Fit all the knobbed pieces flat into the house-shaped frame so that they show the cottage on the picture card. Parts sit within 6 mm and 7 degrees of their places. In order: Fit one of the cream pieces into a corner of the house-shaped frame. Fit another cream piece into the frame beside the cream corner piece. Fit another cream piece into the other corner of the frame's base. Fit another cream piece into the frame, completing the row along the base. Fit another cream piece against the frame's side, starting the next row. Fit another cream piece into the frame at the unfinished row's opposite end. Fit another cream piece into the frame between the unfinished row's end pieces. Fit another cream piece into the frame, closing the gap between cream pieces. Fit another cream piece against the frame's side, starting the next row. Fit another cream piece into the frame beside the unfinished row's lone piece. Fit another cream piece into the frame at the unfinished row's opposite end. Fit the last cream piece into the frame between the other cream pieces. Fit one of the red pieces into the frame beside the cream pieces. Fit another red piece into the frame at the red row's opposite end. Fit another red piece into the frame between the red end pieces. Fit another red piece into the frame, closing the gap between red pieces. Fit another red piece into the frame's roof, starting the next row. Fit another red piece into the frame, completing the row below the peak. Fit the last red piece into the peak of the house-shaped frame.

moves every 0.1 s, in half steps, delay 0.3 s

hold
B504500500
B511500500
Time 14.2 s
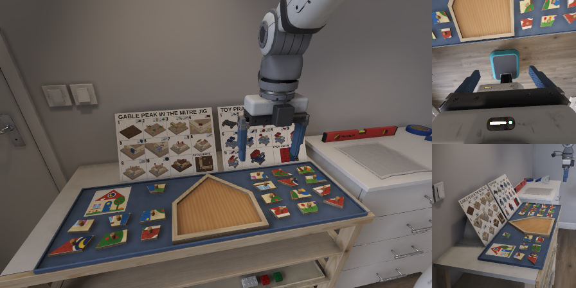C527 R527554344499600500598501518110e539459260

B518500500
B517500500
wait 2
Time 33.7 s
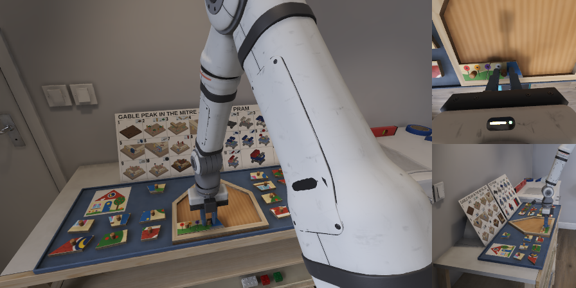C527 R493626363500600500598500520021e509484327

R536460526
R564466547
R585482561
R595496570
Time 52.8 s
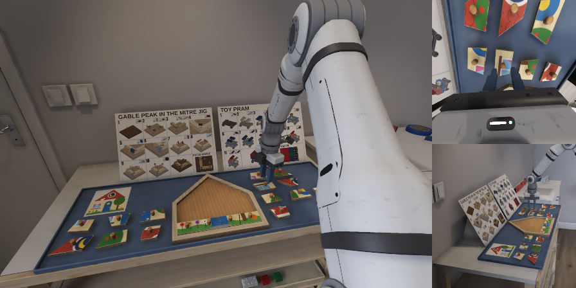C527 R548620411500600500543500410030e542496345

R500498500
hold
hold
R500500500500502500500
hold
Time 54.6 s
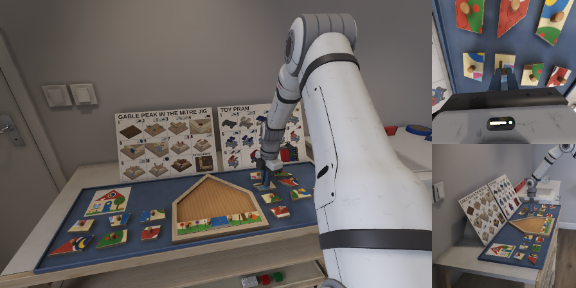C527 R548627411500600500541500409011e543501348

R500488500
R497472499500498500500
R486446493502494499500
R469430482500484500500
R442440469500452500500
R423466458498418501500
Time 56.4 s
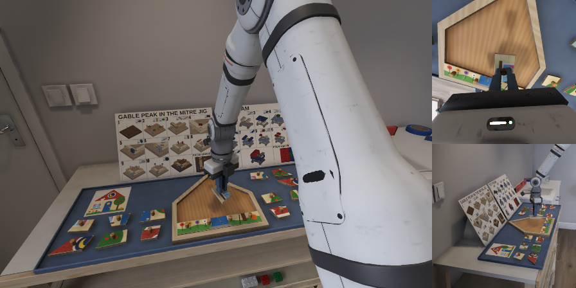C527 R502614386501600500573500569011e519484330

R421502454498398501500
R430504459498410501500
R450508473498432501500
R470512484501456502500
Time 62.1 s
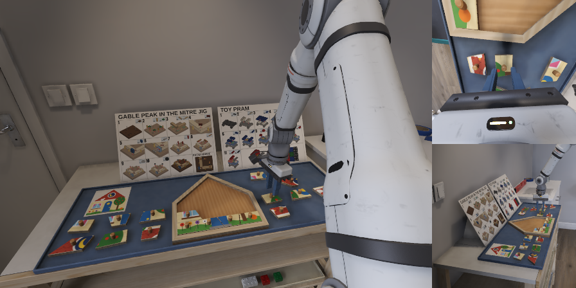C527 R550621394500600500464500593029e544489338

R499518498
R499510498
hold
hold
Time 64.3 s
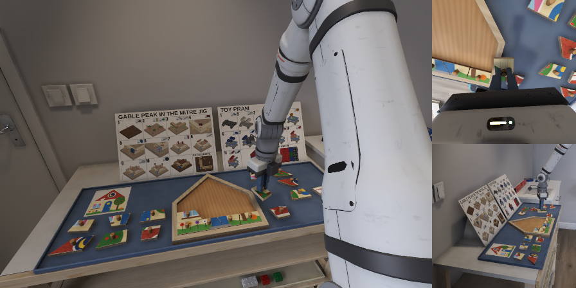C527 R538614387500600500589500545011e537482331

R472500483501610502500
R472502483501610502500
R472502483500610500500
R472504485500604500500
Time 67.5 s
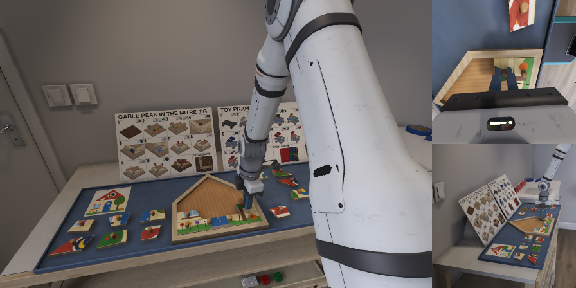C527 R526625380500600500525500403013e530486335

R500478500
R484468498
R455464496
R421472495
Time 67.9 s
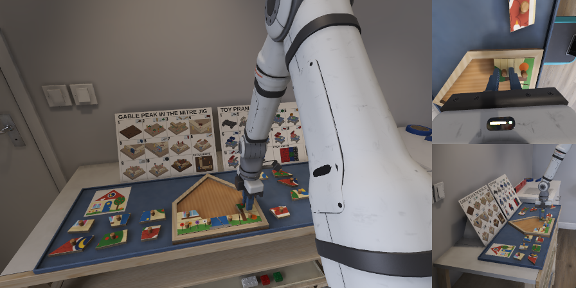C527 R526625380500600500525500403020e530486335

R396484492
R384496491
R380500490
R380500490
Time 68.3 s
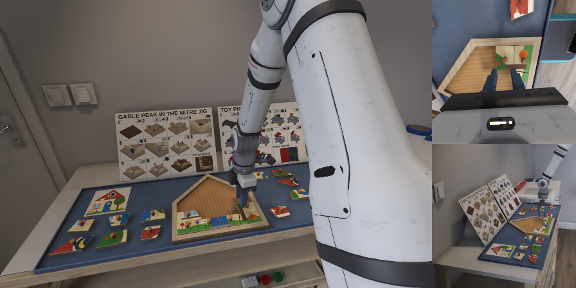C527 R518619380500600501525501403029e526482330

R380500490
R380500490
R380500490
R380500492
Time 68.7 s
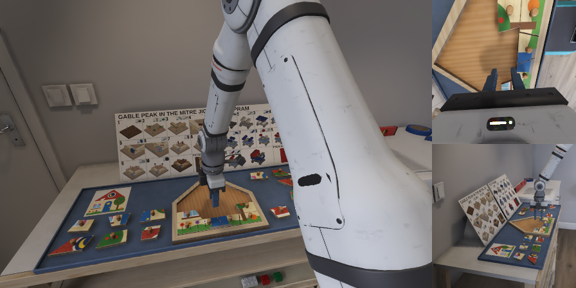C527 R494618378500600500525500403029e512484328

R380500492
R384504491
R393506491
R415508493
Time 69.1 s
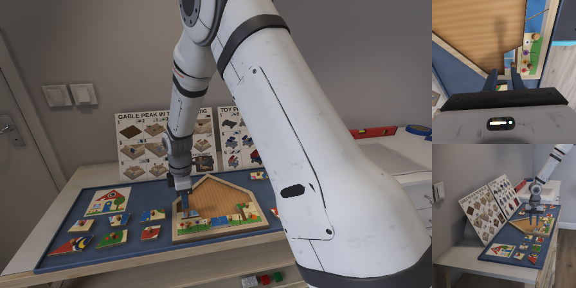C527 R470618376500600500525500403029e500488326

R447512496
R475512497
R491508499
hold
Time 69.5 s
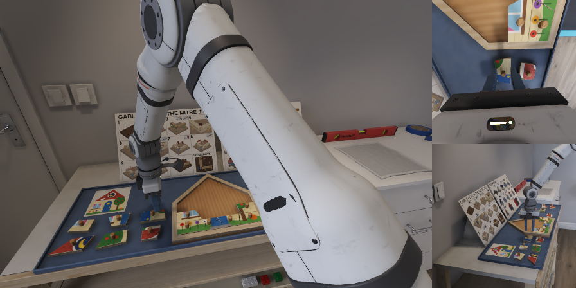C527 R447620375500600500525500403029e487495325

R500500500
R500500500
hold
hold
R500510500
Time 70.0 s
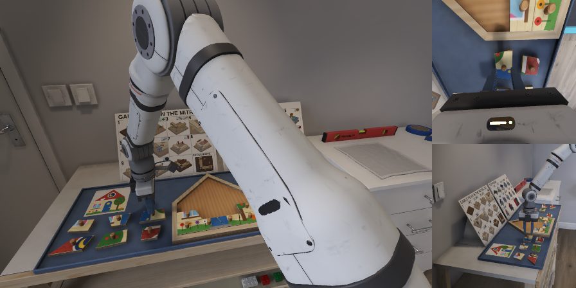C527 R445621374500600500525500403029e486496325

R500522500
R500530500
R500528500500500500470
R500518500
R500510500
hold
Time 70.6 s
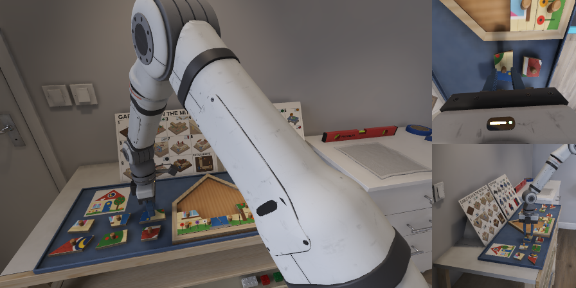C527 R445625375500600500525500403029e485498326

hold
hold
hold
hold
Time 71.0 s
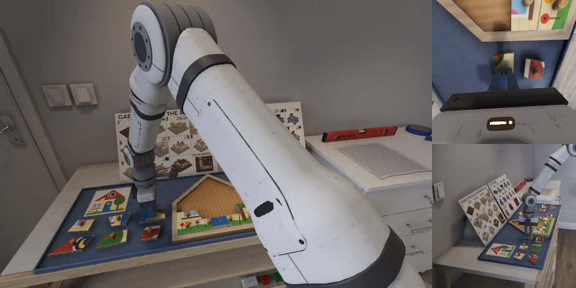C527 R445627375500600500525500403012e484500327

hold
R502486499
R504472500
R516448502
R533434502
R566440504
R596464502
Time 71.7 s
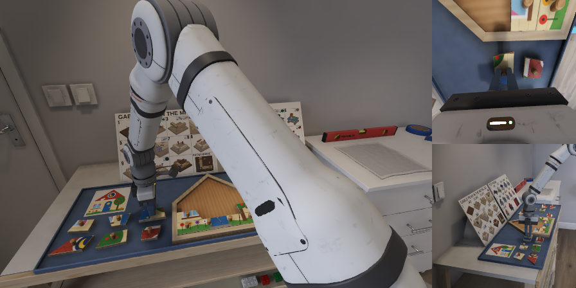C527 R445625375500600500525500403011e485498326

R616486505
R619496506
R618498504499502498500
R616498505
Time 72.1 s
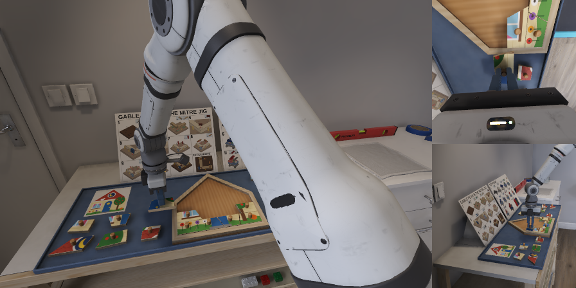C527 R457614375500600500525500403011e494489324

R616498505
R616500505
R610502505
R597504504
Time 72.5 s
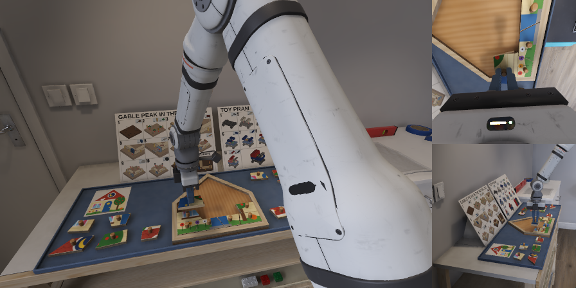C527 R484614376500600500524500403011e510482325

R568508503
R539512501
R515514500
R504516500
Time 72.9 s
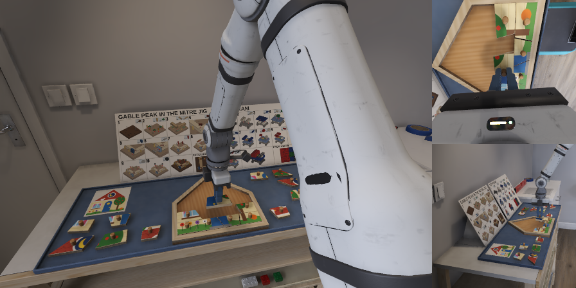C527 R503614377500600500524500403011e518480326

hold
R500506500
hold
hold
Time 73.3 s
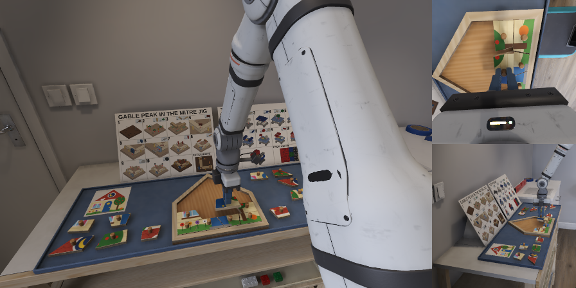C527 R508617377500600500524500403011e520482328

hold
R500512500
R500524500
R501532502
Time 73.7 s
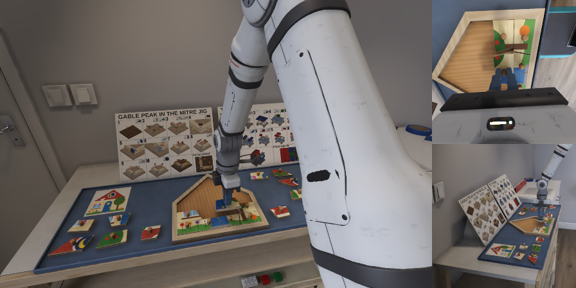C527 R508618377500600500524500403011e520482328

R503528501
R502520499
R503512497
R501510497
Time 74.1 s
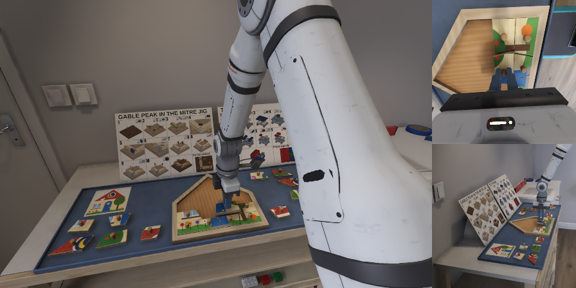C527 R508623378500600500524500403011e519484331

R502508499
R500506500
hold
hold
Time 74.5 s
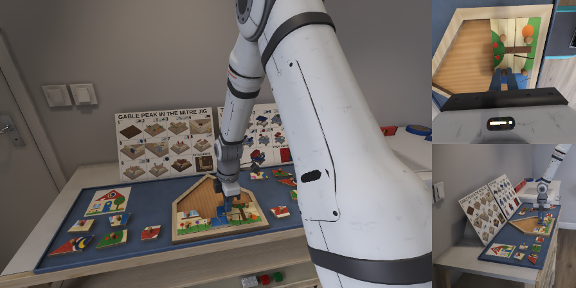C527 R508625377500600500524500403011e519486333

R500502500500500500514
R500502500500500500510
hold
hold
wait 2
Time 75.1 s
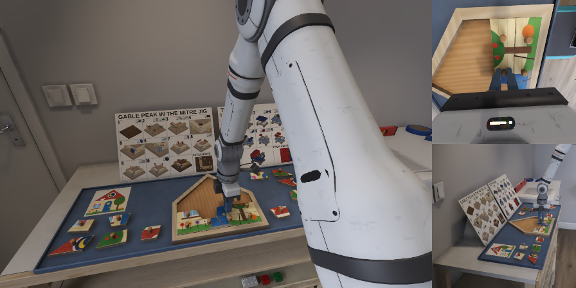C527 R508626377500600500524500403012e519486333

R500492500500500500509
R500480500
R484468498
R457460496
R426466493
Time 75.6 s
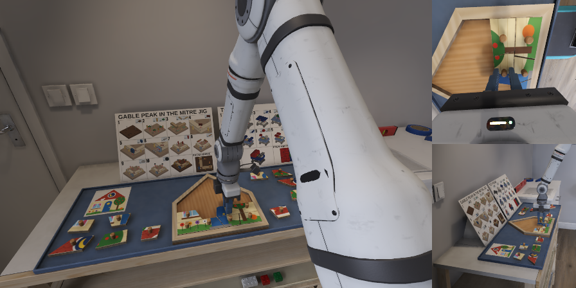C527 R508626377500600500524500403021e519486333

R402482492
R388496489
R382502490
R382500490
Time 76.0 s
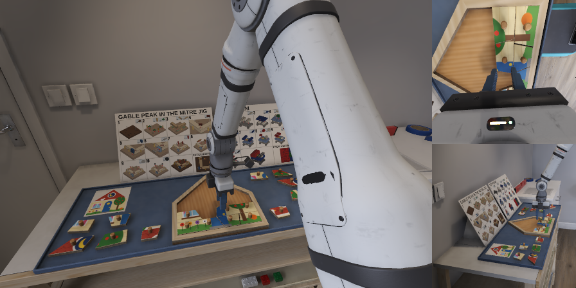C527 R501619377500600500524500403030e516483328

R383500489
R383500489
R382500490
R382500490
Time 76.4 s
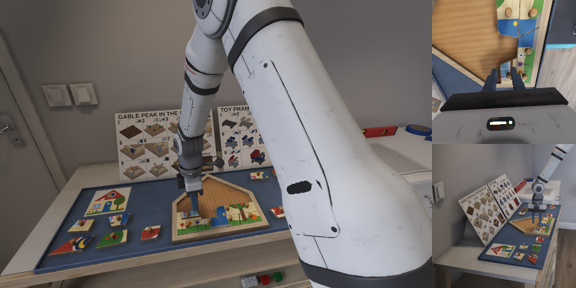C527 R478618375501600500524500403030e504486326

R383500489
R383500489
R383500489
R386502490
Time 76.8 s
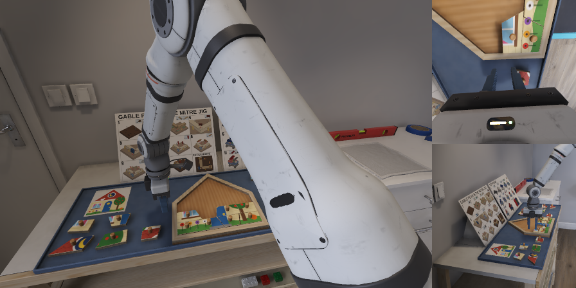C527 R454618373501600500524500403030e491491324

R395506491
R419510492
R449514497
R476512499
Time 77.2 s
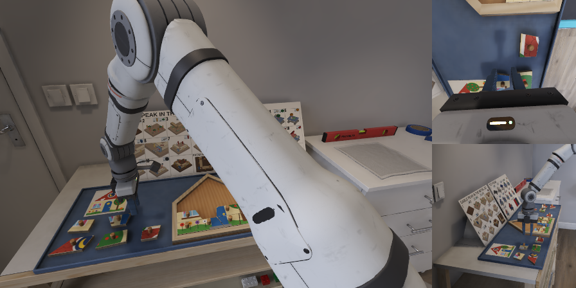C527 R431618371501600500524500403030e480499322

R491508499
hold
hold
hold
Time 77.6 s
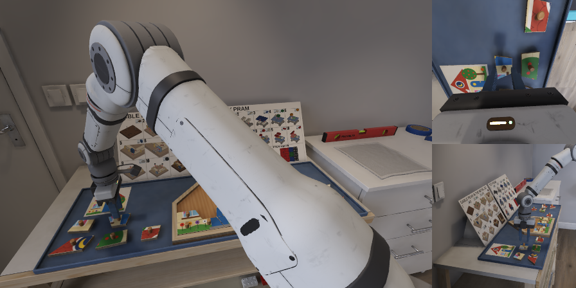C527 R419621370501600500524500403030e473505321

hold
R500510500
R500520500
R500530500
R500528500500500500470
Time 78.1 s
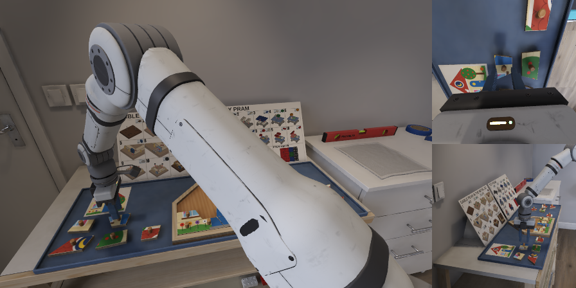C527 R419621370500600500524500403030e473505321

R500520500
R500508500
hold
hold
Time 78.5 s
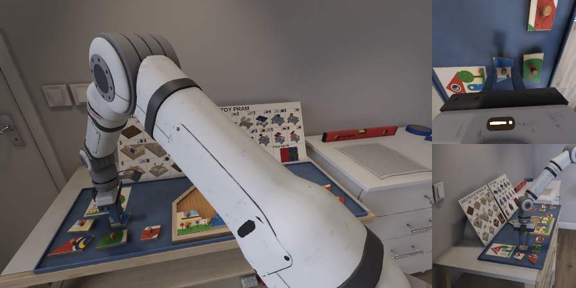C527 R419626370500600500524500403030e472508322

hold
hold
hold
hold
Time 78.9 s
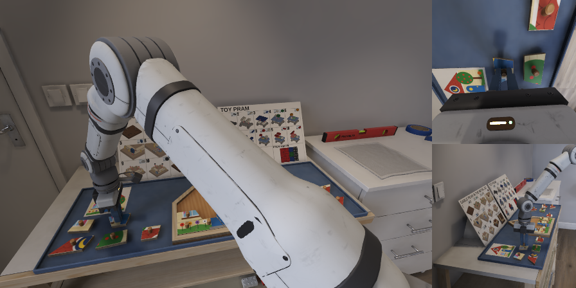C527 R419627370500600500524500403011e471509323

R500488500
R502472499
R513448501
R531434503
R566442504500502500500
R595464507
R613484508
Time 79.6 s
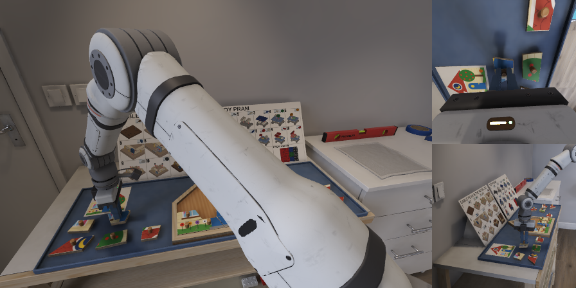C527 R420620370500600500524500403011e475503321

R615494508
R615498508499502498500
R615498508
R616498509500502500500
